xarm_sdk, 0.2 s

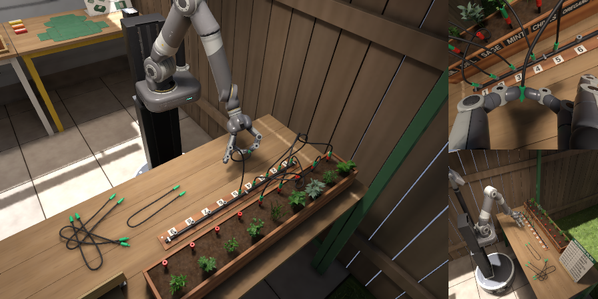R 554 197 956, 65 5 -76, -28 -91 -30, 5, tips 0 -17 158, 30 115 165, 0 11 160, -30 114 166. Base. Camera 1258 -405 1873, -59 39 -70, 52 85 4
arm.set_servo_cartesian([553.9, 196.6, 955.6, -158.3, -35.6, -30.3])
arm.set_gripper_position(27)
arm.move_thumb(0.0, -16.7, 158.1)
arm.move_index(30.3, 114.8, 165.4)
arm.move_middle(0.0, 11.5, 160.3)
arm.move_ring(-30.3, 114.4, 165.6)
base.move(0.0, 0.0, 0.0)

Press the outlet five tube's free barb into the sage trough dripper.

arm.set_servo_cartesian([563.9, 234.0, 970.3, -159.2, -44.0, -30.7])
arm.set_gripper_position(0)
arm.move_thumb(0.0, -11.0, 155.0)
arm.move_index(30.3, 118.5, 162.8)
arm.move_middle(0.0, 1.5, 155.3)
arm.move_ring(-30.3, 117.7, 162.3)
base.move(0.1, 0.0, 0.0)
